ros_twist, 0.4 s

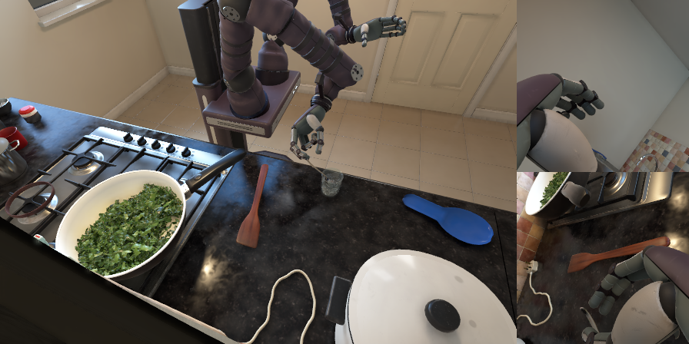R 400 -447 1044, 44 -84 -31, -84 -26 -48, 22, tips 15 23 140, 24 61 141, 7 61 141, -9 32 70, -22 32 63. L 509 68 1180, 46 -88 9, -79 -46 -41, 114, tips 15 24 137, 21 -109 141, 4 -109 141, -13 -110 136, -28 -111 118. Camera 508 -1010 1587, -30 60 -74, 92 38 -7

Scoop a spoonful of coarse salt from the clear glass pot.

right_twist: {linear: {x: 0.003, y: -0.051, z: -0.036}, angular: {x: -0.01, y: -0.28, z: -0.15}}
right_gripper: {position: 0.022}
right_thumb: {thumb_x: 0.000, thumb_y: 0.000, thumb_z: 0.000}
right_index: {index_x: 0.000, index_y: 0.000, index_z: 0.000}
right_middle: {middle_x: 0.000, middle_y: 0.000, middle_z: 0.000}
right_ring: {ring_x: 0.000, ring_y: 0.000, ring_z: 0.003}
right_little: {little_x: 0.000, little_y: 0.000, little_z: 0.000}
left_twist: {linear: {x: 0.000, y: 0.000, z: 0.000}, angular: {x: 0.00, y: 0.00, z: 0.00}}
left_gripper: {position: 0.114}
left_thumb: {thumb_x: 0.000, thumb_y: 0.000, thumb_z: 0.000}
left_index: {index_x: 0.000, index_y: 0.000, index_z: 0.000}
left_middle: {middle_x: 0.000, middle_y: 0.000, middle_z: 0.000}
left_ring: {ring_x: 0.000, ring_y: 0.000, ring_z: 0.000}
left_little: {little_x: 0.000, little_y: 0.000, little_z: 0.000}
